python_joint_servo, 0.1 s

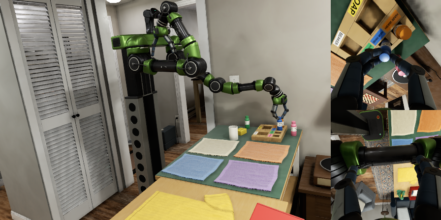R joints 2 77 131 1 112 -2, 262 -208 1441, 0 0 -100, 100 0 0, 126, tips 0 -75 146, 12 74 147, -12 74 147. L joints 1 49 46 -25 -64 -139, 789 289 938, -2 -2 -100, 79 61 -3, 14, tips 0 15 145, 12 -16 146, -12 -15 146. Torso joints 648. Base. Camera 1072 -1461 1437, -54 81 -22, 84 53 -12
right.servo_j([0.035, 1.338, 2.289, 0.016, 1.960, -0.028])
right.gripper.move(0.126)
right.move_thumb(0.000, -0.075, 0.146)
right.move_index(0.012, 0.074, 0.147)
right.move_middle(-0.012, 0.074, 0.147)
left.servo_j([0.022, 0.861, 0.799, -0.430, -1.121, -2.427])
left.gripper.move(0.014)
left.move_thumb(0.000, 0.015, 0.145)
left.move_index(0.012, -0.016, 0.146)
left.move_middle(-0.012, -0.015, 0.146)
torso.move(0.648)
base.move(0.000, 0.000, 0.000)

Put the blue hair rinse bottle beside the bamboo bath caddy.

left.servo_j([0.023, 0.862, 0.776, -0.434, -1.101, -2.417])
left.gripper.move(0.000)
left.move_thumb(0.000, 0.006, 0.141)
left.move_index(0.012, -0.008, 0.143)
left.move_middle(-0.012, -0.009, 0.144)
